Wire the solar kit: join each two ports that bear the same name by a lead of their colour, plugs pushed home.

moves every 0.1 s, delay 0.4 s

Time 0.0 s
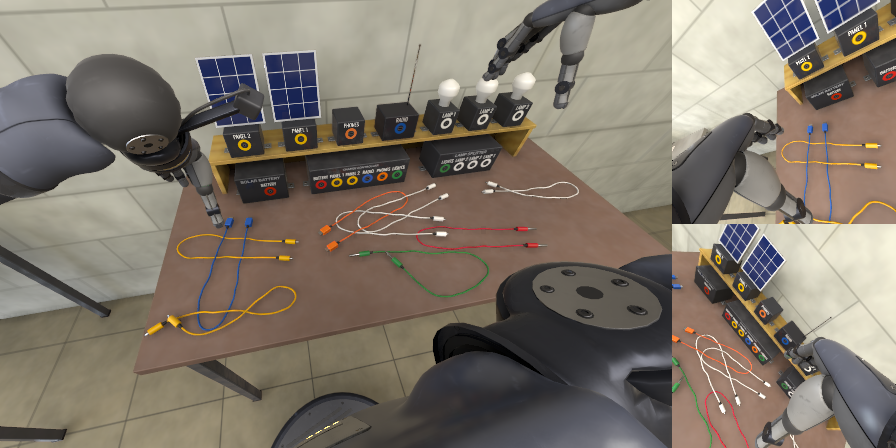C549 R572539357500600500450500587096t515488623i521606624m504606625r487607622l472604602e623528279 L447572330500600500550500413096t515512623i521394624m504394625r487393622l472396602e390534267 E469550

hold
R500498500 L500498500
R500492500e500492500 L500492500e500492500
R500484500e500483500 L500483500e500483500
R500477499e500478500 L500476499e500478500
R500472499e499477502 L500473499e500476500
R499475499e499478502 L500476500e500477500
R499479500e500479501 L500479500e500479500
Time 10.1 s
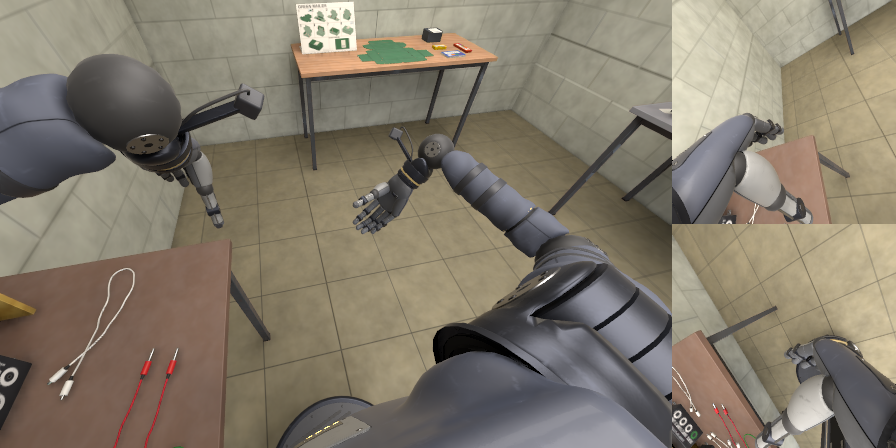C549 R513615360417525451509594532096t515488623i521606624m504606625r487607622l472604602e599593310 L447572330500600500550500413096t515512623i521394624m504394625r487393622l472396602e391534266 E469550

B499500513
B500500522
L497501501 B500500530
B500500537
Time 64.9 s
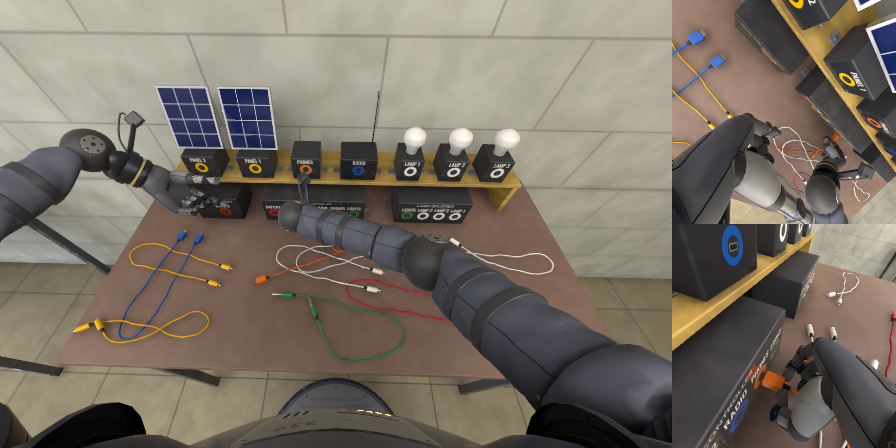C552 R501655372499589546600501500005t518533606i519560608m506545562r490543556l478542551e539595306 L433604356597525496524406475071t515512623i515396624m506456574r490460566l479461560e369565274 E500553

R501501501502500500500i502491495
R500501502503500500500t501508496i502489494
R500501505503500500500t501510495i502487493
R499500509503500500500t501513493i502485491
R499500510t502515492i503484490
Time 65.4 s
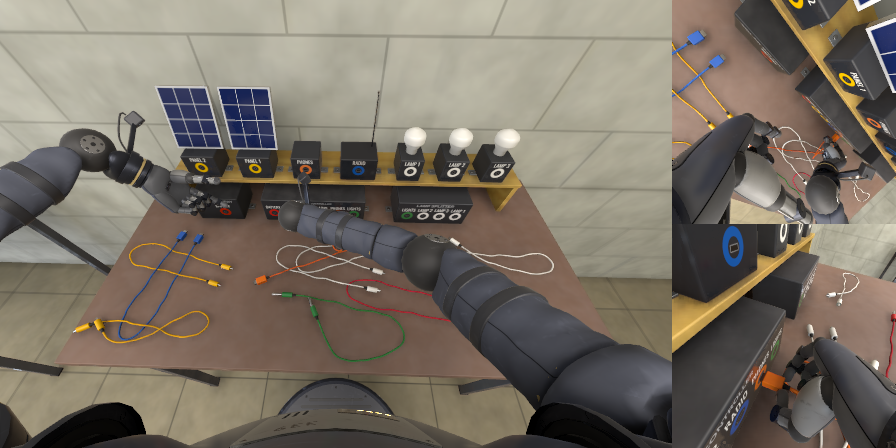C552 R501655373499589546600501500005t518533606i519560608m506545562r490543556l478542551e539595306 L433604356597525496524406475071t515512623i515396624m506456574r490460566l479461560e369565274 E500553

R499499510t503517490i502482488
R499500512t504519489i502480486
R499501512
hold
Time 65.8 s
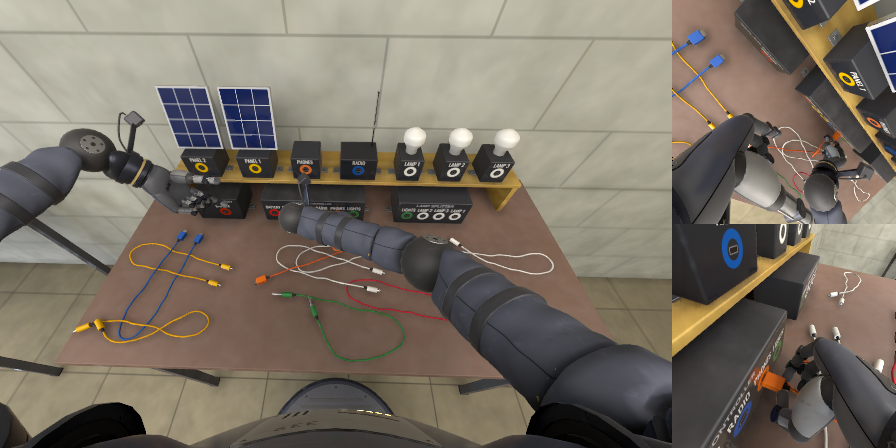C552 R501656374499587550600501500005t517533606i521560608m506545562r490543556l478542551e538595306 L433604356597525496524406475071t515512623i515396624m506456574r490460566l479461560e369566274 E500553

R499500510
hold
hold
R500500504500500500500
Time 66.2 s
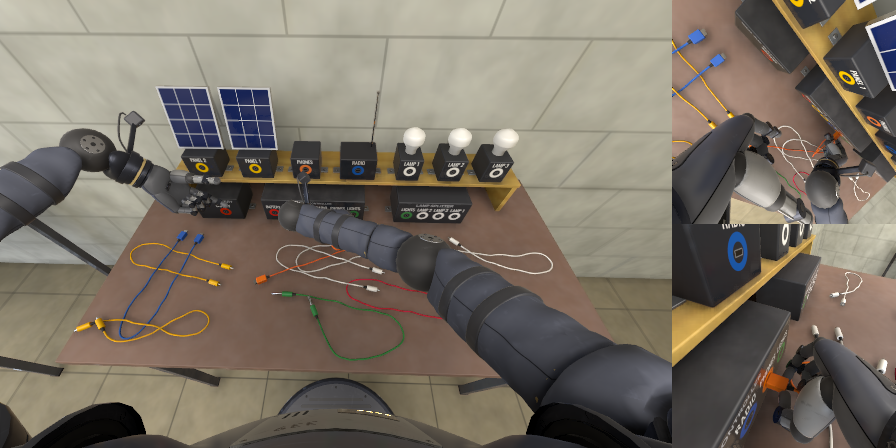C552 R501655376499587550600501500005t515533606i518561608m506545562r490543556l478542551e536594307 L433604356597526496524406475071t515512623i515396624m506456574r490460566l479461560e368566275 E500553

R500500499
R500500498
R501500499
R500500505
R499500510t503515492i503484491
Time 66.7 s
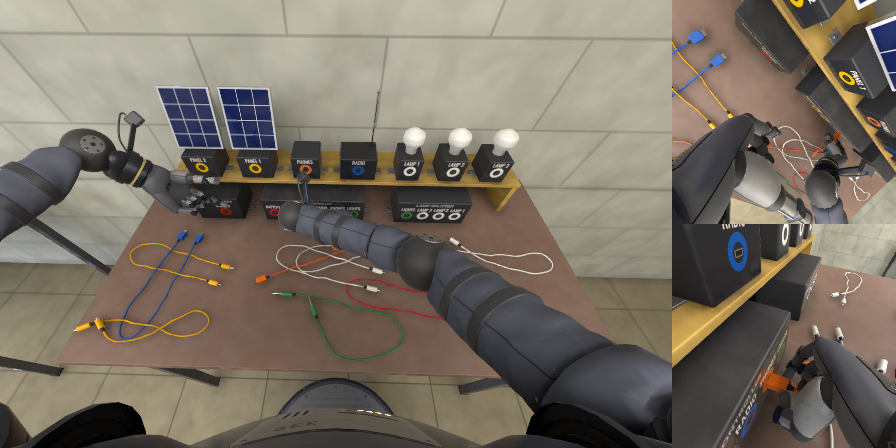C552 R501655376500586550600501500005t515533606i518561608m506545562r490543556l478542551e536594306 L433604356597526496524406475071t515512623i515396624m506456574r490460566l479461560e369566274 E500553

R500500507500500500500t501505498i501494498
R501500502t501499500i501500500
R501501501t501497501i501502500
R501501501t501496502i500503500
